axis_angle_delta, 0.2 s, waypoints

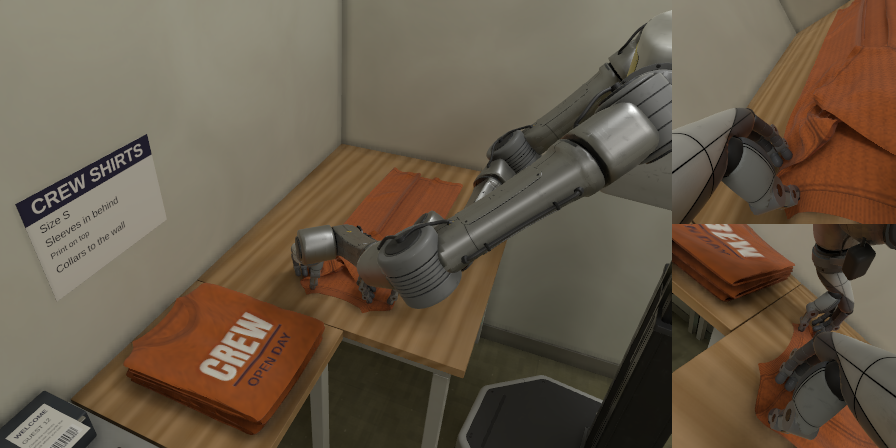R 490 239 19, -3 -1 -100, 97 23 -3, 32, tips 15 27 134, 25 75 135, 7 75 135, -12 76 131. L 675 267 19, 6 -5 -100, -75 65 -8, 33, tips 14 -26 134, 25 -75 135, 6 -75 136, -11 -75 132. Base. Camera 85 1054 854, 45 -69 -56, -84 -54 0

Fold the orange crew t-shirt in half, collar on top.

right position: -0.1 0.0 -0.3; rotation: 0.32 0.94 0.05 0.2; gripper: 3.3; thumb: 0.0 0.0 0.0; index: 0.0 0.1 0.0; middle: 0.0 0.0 0.1; ring: 0.0 0.0 0.0
left position: -0.1 0.0 -0.4; rotation: -1.00 0.01 0.08 0.2; gripper: 3.1; thumb: 0.0 -0.3 0.0; index: 0.0 0.0 0.0; middle: 0.0 0.0 0.0; ring: 0.0 0.0 0.0
base: 0.0 0.0 0.0
